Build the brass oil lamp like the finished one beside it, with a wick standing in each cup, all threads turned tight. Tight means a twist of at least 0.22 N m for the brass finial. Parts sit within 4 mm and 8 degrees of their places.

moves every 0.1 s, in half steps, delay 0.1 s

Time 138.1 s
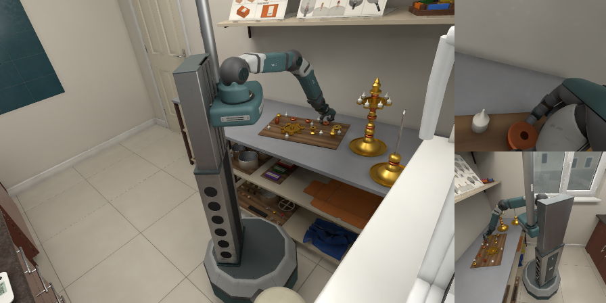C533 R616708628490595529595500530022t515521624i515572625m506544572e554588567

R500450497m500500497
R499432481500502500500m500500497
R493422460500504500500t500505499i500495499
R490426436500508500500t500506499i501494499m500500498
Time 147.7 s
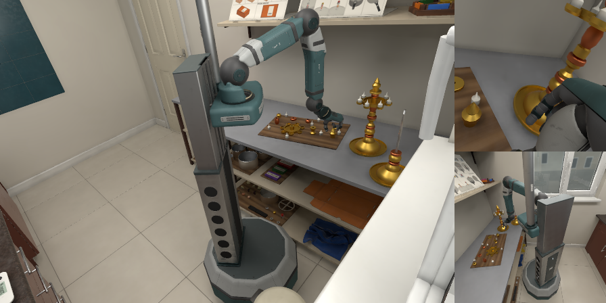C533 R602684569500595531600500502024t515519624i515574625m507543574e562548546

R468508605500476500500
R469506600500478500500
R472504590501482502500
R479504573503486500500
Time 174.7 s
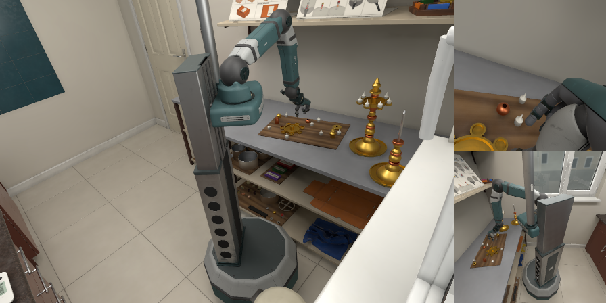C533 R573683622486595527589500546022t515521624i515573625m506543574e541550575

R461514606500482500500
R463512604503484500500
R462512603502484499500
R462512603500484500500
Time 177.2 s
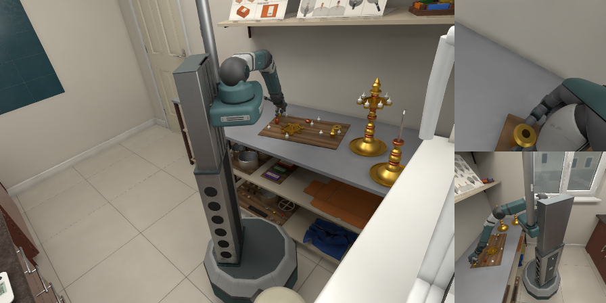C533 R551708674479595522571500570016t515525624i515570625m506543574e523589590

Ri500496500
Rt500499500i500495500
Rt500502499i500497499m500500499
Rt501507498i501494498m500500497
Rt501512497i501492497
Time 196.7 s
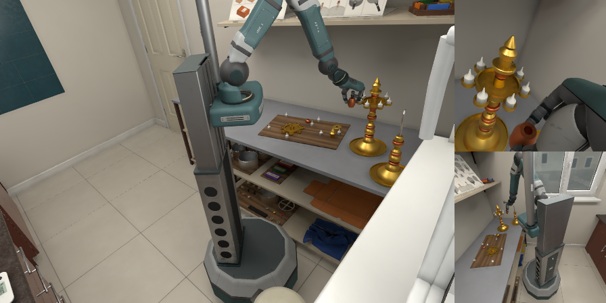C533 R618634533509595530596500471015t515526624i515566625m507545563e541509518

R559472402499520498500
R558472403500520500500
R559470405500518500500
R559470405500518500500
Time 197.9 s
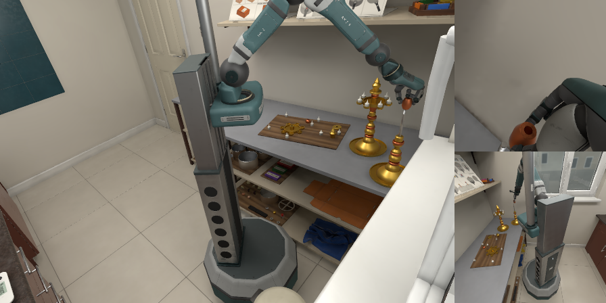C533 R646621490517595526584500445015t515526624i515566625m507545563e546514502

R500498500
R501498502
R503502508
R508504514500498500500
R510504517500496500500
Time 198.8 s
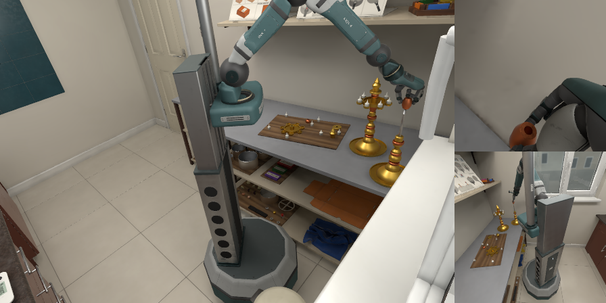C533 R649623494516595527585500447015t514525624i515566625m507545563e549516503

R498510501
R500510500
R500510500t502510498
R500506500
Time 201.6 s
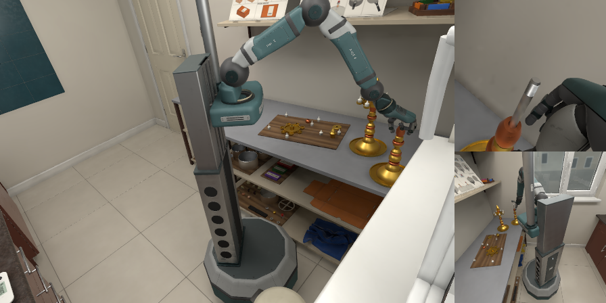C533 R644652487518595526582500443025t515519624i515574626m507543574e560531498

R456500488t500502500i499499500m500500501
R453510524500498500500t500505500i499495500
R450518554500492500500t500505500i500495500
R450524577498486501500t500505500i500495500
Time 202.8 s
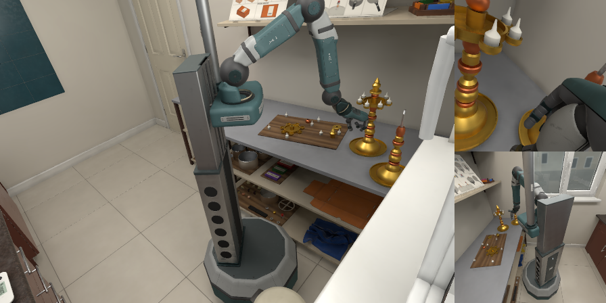C533 R617668532509595529596500471015t515526624i515568626m507544574e562533520

R478534608500476500500
R479532610502476499500
R476532609502476499500
R475534608501476502500
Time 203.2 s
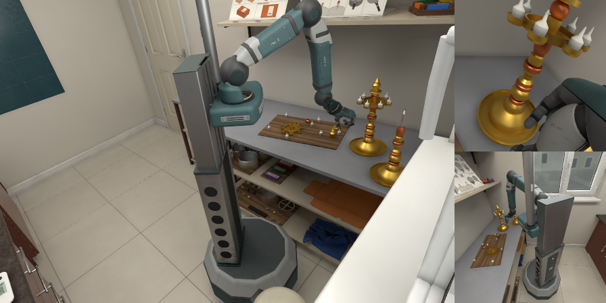C533 R611675555504595530599500489015t515526624i515568626m507544574e563540534

R476534609501476502500
R476534609502476499500
R475532608502478499500
R476530602500480500500
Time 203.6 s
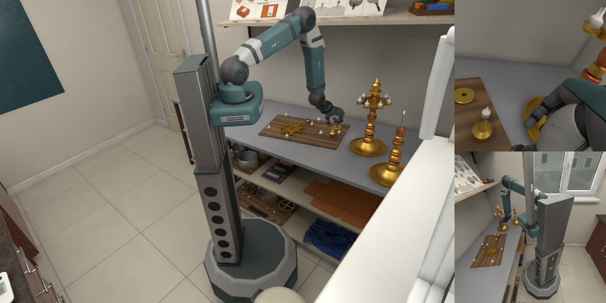C533 R606682577498595531600500507015t515526624i515568626m507544574e561547548

R480528594500482500500
R484524576500486500500
R486516552500490500500
R491508529502494499500
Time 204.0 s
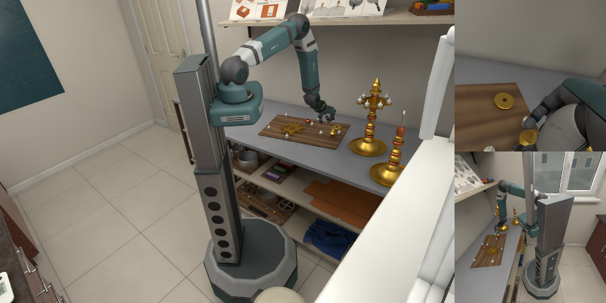C533 R602688593494595530598500518015t515526624i515568626m507544574e558553557

R497502512
hold
hold
R498502501
R498510504
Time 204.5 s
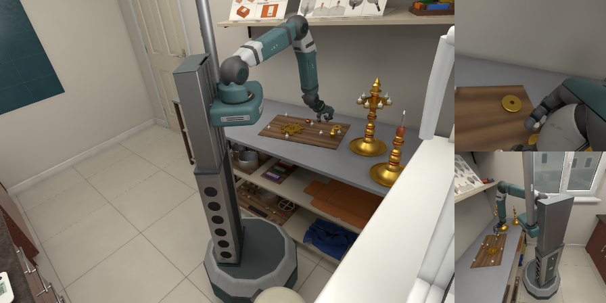C533 R602688595494595531598500519015t515526624i515568626m507544574e558554558

R497524510500498500500
R496544515500496500500
R496560515
R497562512500498500500
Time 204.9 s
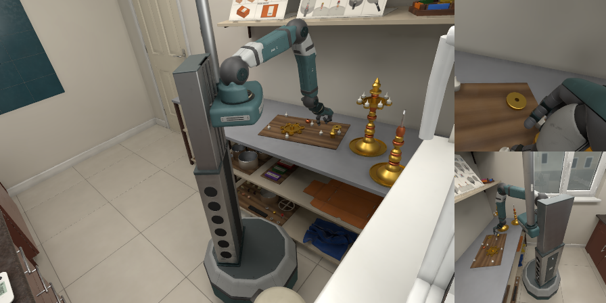C533 R601695598494595530598500521015t515526624i515568626m507544574e559563560

R498554507
R498542501
R499530498500500500500t500505500i500494500
R500516500
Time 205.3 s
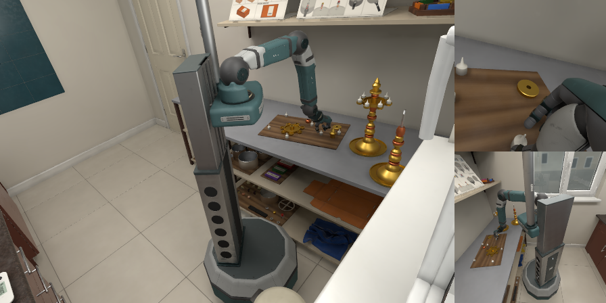C533 R601706599493595530598500521015t515526624i515568626m507544574e559572561

R502506499t500505500i500494500
Rt500504500i501494500
Rt500504500i501494500
Rt500503499i500496499m500500499
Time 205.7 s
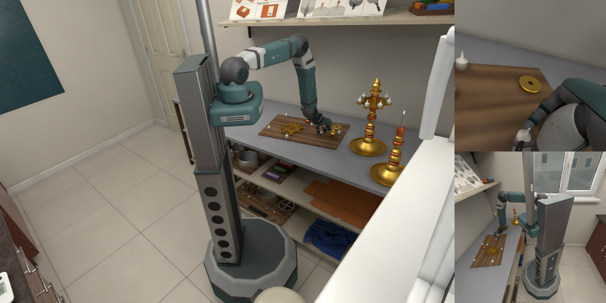C533 R601707599493595530598500521007t515531625i516561626m507544574e559573561

Rt501507498i501493497m500500497
hold
R500494500t500509498i501492498m500500497
R498486501m500500497
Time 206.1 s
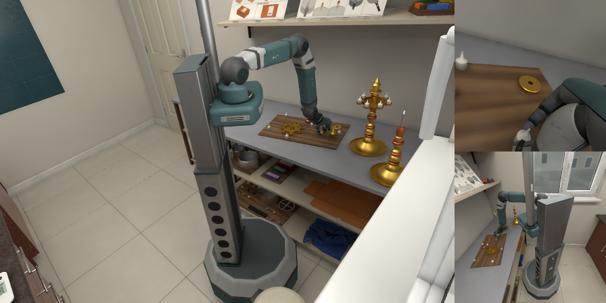C533 R601707599493595530598500521006t515531625i516560625m507544572e559572561

R497470502m500500497
R492460506500498500500
R476454515500494500500t501508498m500500497
R459458528500490500500
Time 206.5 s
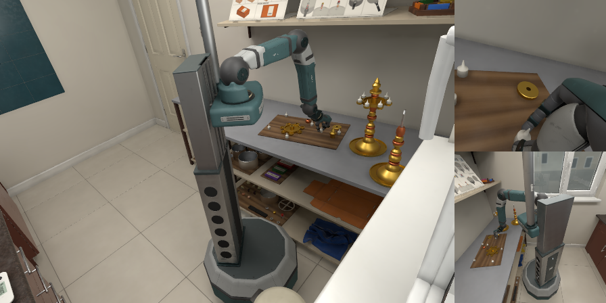C533 R599700600493595530597500522006t515532625i515560626m507544569e558565562

R441470541500486500500
R428484551500482500500m500500497
R428492551500482500500
R436496545498484501500
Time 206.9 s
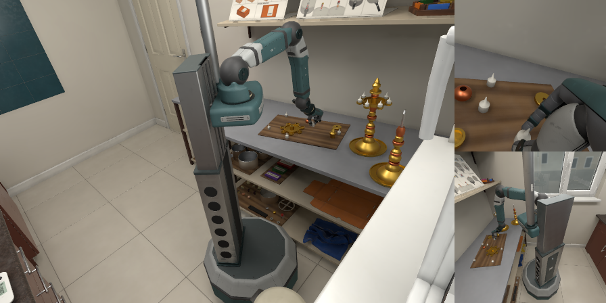C533 R586695608490595529594499533006t515532625i515560626m507544565e551559569

R452496533501488502500
R467496522501492502500
R482498513
hold
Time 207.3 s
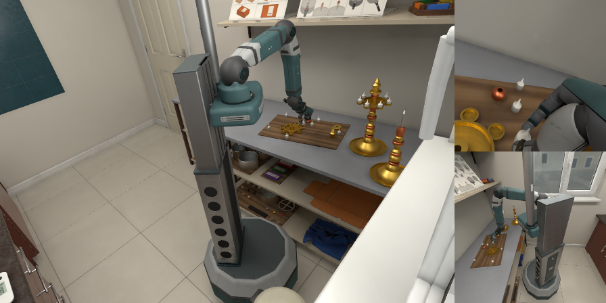C533 R577694614488595528592500540006t515532625i515560626m507544564e547558573

hold
hold
R493508498
R485516493500498500500
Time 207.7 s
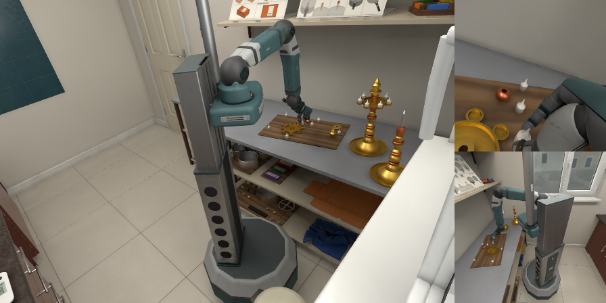C533 R577695614487595528592500540006t515532625i515560626m507544564e547559573

R481528491
R480536493500498500500
R486536495
R493532498
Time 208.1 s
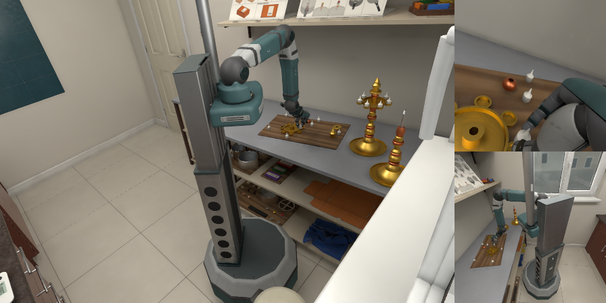C533 R573702613487595528591500541006t515532625i515560626m507544564e547565574

R497526500
R499518498t501506498i501494498
R500510500t500502500i500498500
Rt500499500i500501500
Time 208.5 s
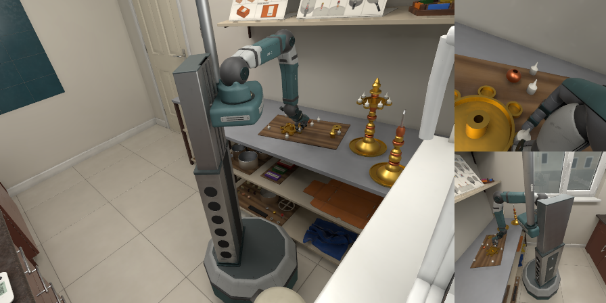C533 R573706613487595528591500542006t515531625i515561626m507544564e547569575

R500502500t500497500i500503500
Rt500495500i500505500
Rt500494499i499507499m500499504
Rt500498500i499504500m500500504
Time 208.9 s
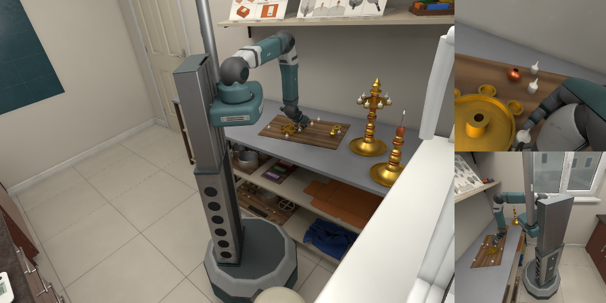C533 R573706613487595528591500542015t515525624i515567626m507543566e547570575

Ri500502500m500500503
R500496500m500500502
R500488500m500500502
R499472498
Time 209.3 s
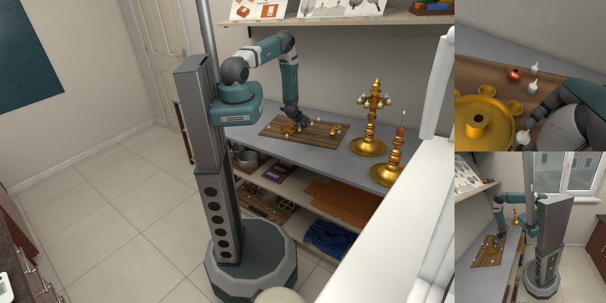C533 R573705613487595528591500542015t515526625i515568626m507543569e547569575

R496454498m499500502
R492448496499496498500m499500502
R482458493496492495500m500500502
R481474494494486492500m500500502
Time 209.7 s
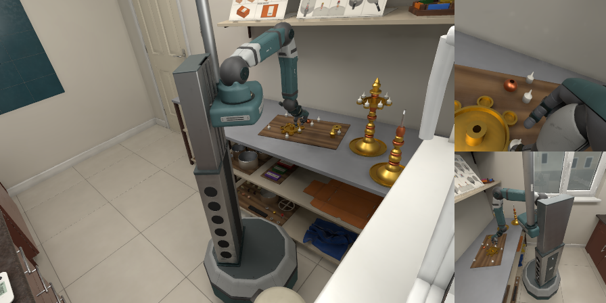C533 R571695612488596527590499544015t515526625i515568626m506543571e546559574

R485486496492482489500m500500502
R489494498491480487500m500500502
R490496500489478486500m500500502
R487494499488476484500
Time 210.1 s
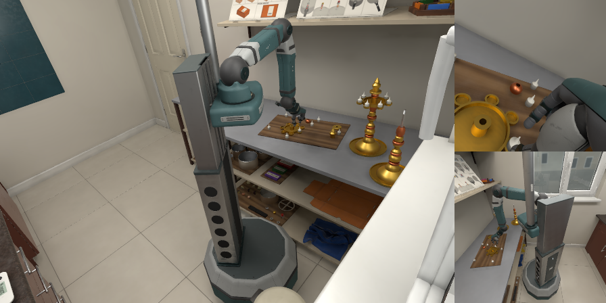C533 R568693611494598519582494557015t515526625i515568626m506543573e544557575

R486494498488474484500
R482494496487472482500
R479494495487472482500
R476494495487472482500
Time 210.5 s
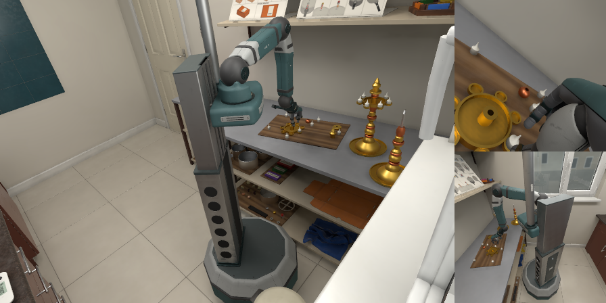C533 R565692610504599510567490573015t515526625i515568626m506543574e542555576

R475494493489470481500
R475494493489470481500
R478494494489472481500
R478494494489472481500
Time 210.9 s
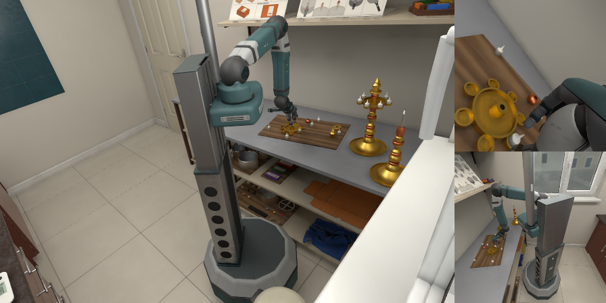C533 R561691608517598503548489587015t515526625i515568626m506543574e540553577

R477496492487470479500
R475496493486470481500
R477494492487470479500
R477494492489472481500
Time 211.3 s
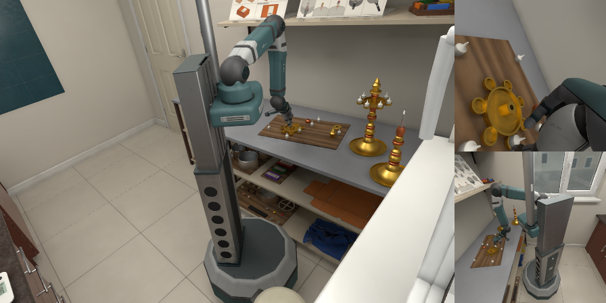C533 R557690606532595499526492596015t515526625i515568626m506543574e537553579

R477496492489472481500
R478496494489474481500
R480496493491476482500
R484496495492480486500
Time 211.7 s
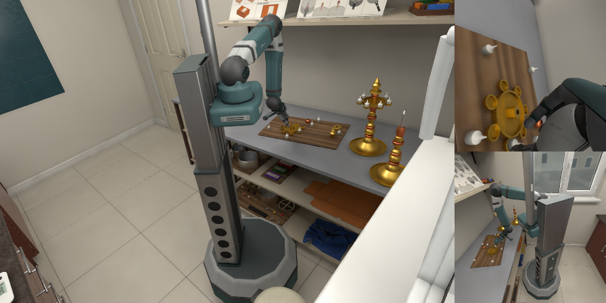C533 R553688605545589500506497600015t515526625i515568626m506543574e534552581

R488498494494486489500
R493498498497492492500
R497500500498496497500
hold
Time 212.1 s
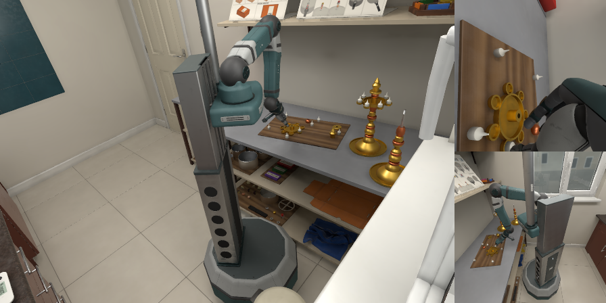C533 R551688604550586501498500600015t515526625i515568626m506543574e533553582

hold
hold
R499512498
R499526498
R500544500
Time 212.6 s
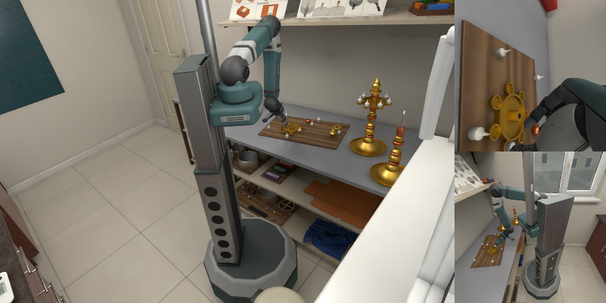C533 R551690604550587501498500600015t515526625i515568626m506543574e534555582

R500560500
R499562498
R499554498
R498540501
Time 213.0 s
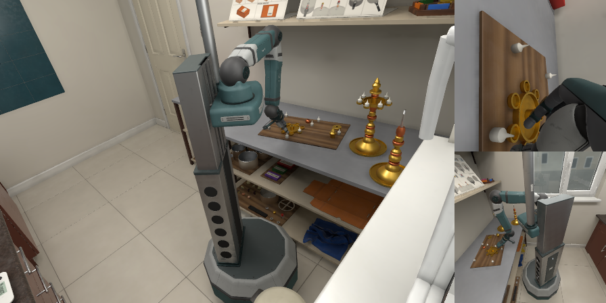C533 R551702603550587501498500600015t515526625i515568626m506543574e535568584

R498528501t500506500i500492500
R498516501
Rt500506499i500492499
Rt500506499i501492499
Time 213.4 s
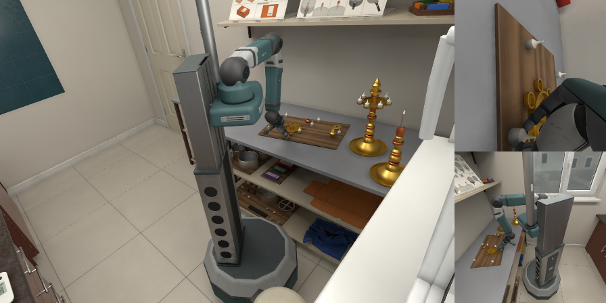C533 R551707604550587501498500600007t515531625i515562626m506543574e535572584

R500500500t501503499i501494498
Rt501507498i502491497m500500497
hold
R499498498i501493498m500500497
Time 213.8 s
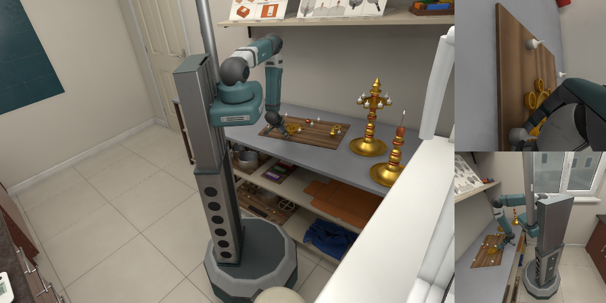C533 R551707604550587501498500600006t515531624i516559626m506543573e535572584

R499492498m500500497
R500484500
R502470503m500500497
R508458507
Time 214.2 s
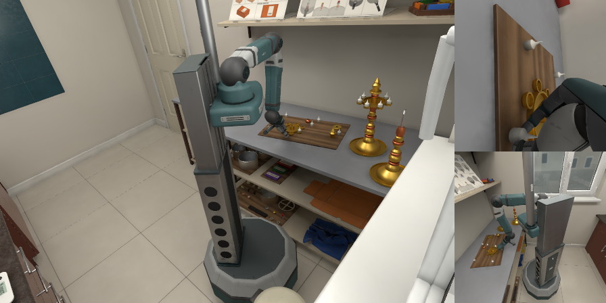C533 R551705604550587501498500600006t515531624i516560626m506543569e535569584

R521452519500502500500m500500497
R531454529
R531468529500504500500
R525484521m500501498
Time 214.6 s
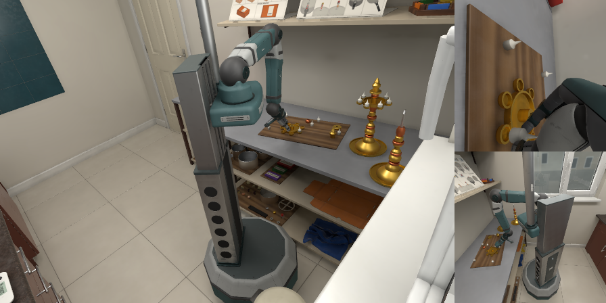C533 R556695608550587500499500600006t515531624i516560626m507544566e535559582

R514494512
hold
hold
R500500500
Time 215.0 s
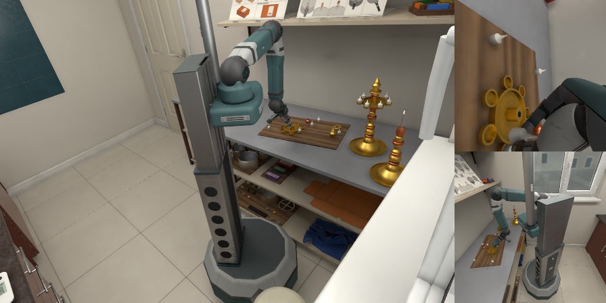C533 R558694611550587500500500600006t515531624i516560626m507545565e535558582

R500502500
R500512500
R500526500
R502538499
R502544499
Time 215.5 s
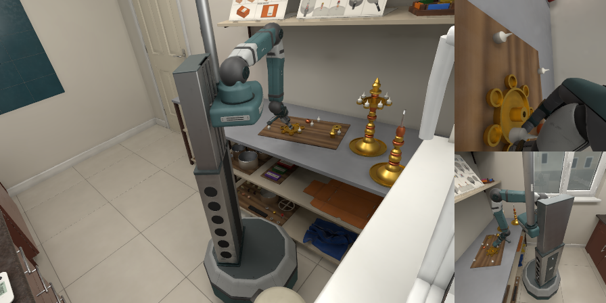C533 R558701611550587500500500600006t515531624i516560626m507545565e536563583

R500536500
R498524501t501505499i501495499
R498512501t500502500i500498500
R499506498t500499500i500501500
